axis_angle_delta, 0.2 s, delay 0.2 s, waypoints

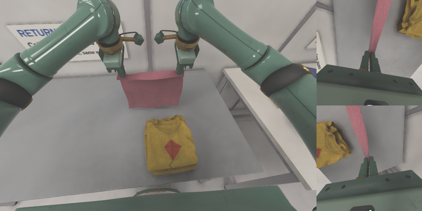R 539 -120 291, 25 0 -97, 97 0 25, 4. L 538 109 289, 25 0 -97, -97 1 -25, 6. Base. Head -4 52. Camera 135 -7 585, 61 -4 -79, -7 -100 0

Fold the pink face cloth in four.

right position: 0.0 0.1 0.0; rotation: -0.40 0.90 -0.17 0.1; gripper: 0.2
left position: 0.0 0.1 -0.1; gripper: 0.8
base: 0.0 4.8 0.0
